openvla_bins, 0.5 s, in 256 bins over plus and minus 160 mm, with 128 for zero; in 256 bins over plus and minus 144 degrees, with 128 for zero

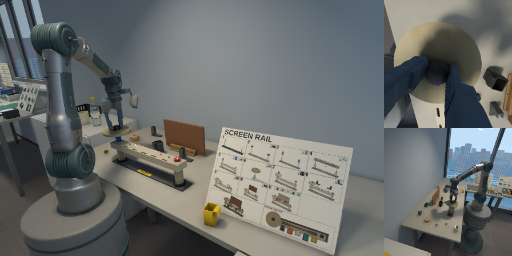R -368 -8 1269, 7 94 35, 87 -23 44, 32. Base. Camera 588, -7 -94 -34

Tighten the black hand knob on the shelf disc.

126 126 134 127 108 121 134 128 128 128
